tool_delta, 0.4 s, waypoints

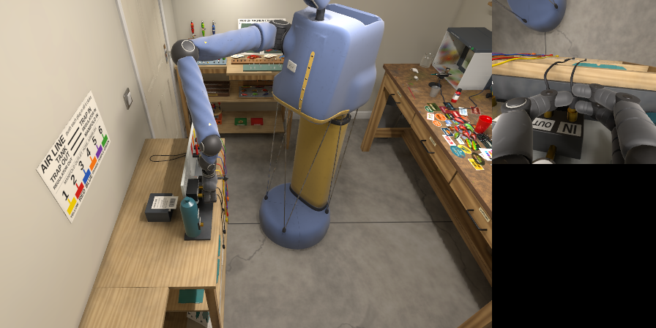R -169 1157 1002, -2 99 14, 2 14 -99, 1, tips 0 -14 160, 15 6 161, -15 13 162. Base. Camera 2076, 0 69 73, 100 0 0

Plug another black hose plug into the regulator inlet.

R497500500500500500499t500520486i500484489m500481489 B500500500
